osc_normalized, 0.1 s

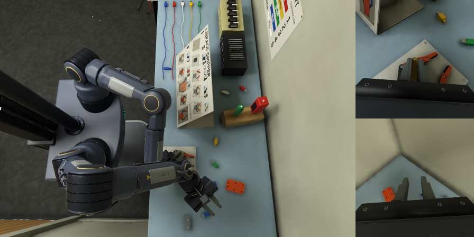R 557 -353 1036, 56 -57 -60, -72 -69 -1, 27. L 438 -121 829, 53 50 -69, 69 -73 0, 12. Base. Camera 431 -277 1917, 0 30 -96, 100 -3 -1

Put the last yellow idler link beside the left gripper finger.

[0.000, 0.000, 0.000, 0.000, 0.000, 0.000, 0.30, 0.000, 0.000, 0.000, 0.013, -0.001, 0.000, 0.50, 0.000, 0.000, 0.000]
